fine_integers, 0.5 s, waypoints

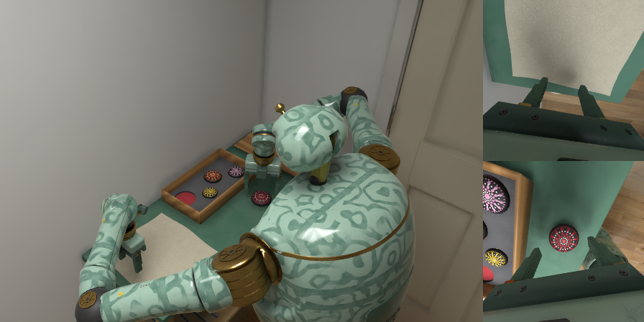R 448 -215 858, 0 1 -100, -80 -60 0, 90. L 490 276 858, 0 0 -100, -100 -9 0, 60. Base. Camera -347 676 1944, 55 -55 -63, -70 -72 1
44774,-21501,85790,-28028,14052,37,9005,49025,27628,85792,-23220,21149,-57,6000,0,0,0

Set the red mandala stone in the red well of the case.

44748,-21504,81921,-28028,14055,56,8005,49039,27624,85776,-23222,21149,-52,6000,-1,9,0
